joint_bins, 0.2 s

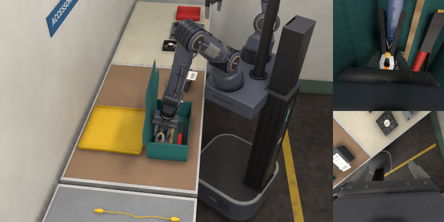R joints -5 11 4 110 -23 63 20, 390 -216 290, 0 0 -100, 0 -100 0, 110. L joints 86 29 11 125 35 -1 -173, 171 510 38, 18 11 -98, -83 -52 -21, 46. Torso joints 589. Base. Camera -561 1370 1199, 47 -58 -67, -78 -63 0

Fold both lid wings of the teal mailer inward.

127 131 129 125 128 129 126 255 127 124 126 130 128 131 129 121 128 128 128 128
